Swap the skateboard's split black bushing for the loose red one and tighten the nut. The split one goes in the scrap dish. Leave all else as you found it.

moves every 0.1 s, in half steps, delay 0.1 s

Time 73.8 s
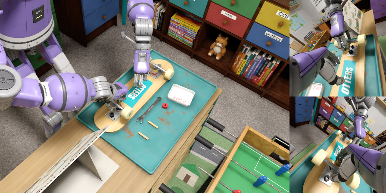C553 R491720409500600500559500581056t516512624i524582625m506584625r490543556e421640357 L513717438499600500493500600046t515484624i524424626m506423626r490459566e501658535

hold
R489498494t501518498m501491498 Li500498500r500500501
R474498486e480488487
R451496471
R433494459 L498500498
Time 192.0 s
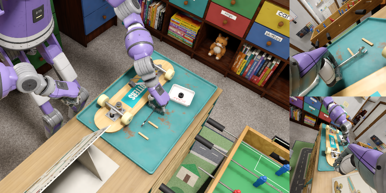C553 R451701391500600500591500541000t515542623i524551626m506549625r490541560e368625348 L536741417496600503419495558000t519461605i519448607m507455562r490457556e498673501

Ri499498499m499500499 L487508508510500513500
Ri499498499 L494512503505500509500
L498510502
L500506500502500502500
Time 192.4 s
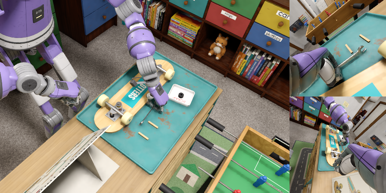C553 R451701391500600500591500541000t515542623i524550625m505550625r490541560e368625348 L533742419487599509420484558000t519461605i519448608m507455562r490457556e499672499

L498504500
hold
hold
Rm501499500 Lt501495498i501505497
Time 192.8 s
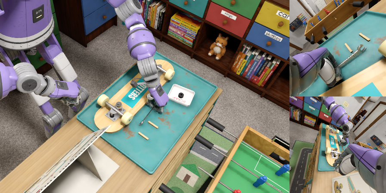C553 R451701391500600500591500541000t514542623i524550625m505550625r490541560e368625348 L533743419486598510420483557000t519461605i519448608m507455562r490457556e499672499

Rt499502500 L500502500t499500500i500501500
Lt500501500i500499500
Lt500502500i500499500
Lt501502500i500498500
Lt501503501i500498500
